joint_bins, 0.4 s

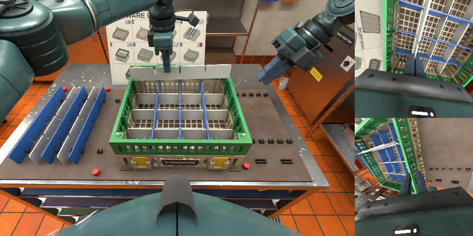R joints 106 54 -107 83 127 -74 23, 519 -245 214, 1 50 -86, -1 -86 -50, 15. L joints 98 1 -100 40 105 -89 -52, 605 32 194, 0 -4 -100, -100 1 0, 2. Torso joints 468. Base. Head 0 48. Camera 108 0 504, 67 0 -74, 0 -100 0

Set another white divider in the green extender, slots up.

128 128 128 128 128 128 128 34 125 125 126 126 125 128 128 0 128 128 128 128 128 128
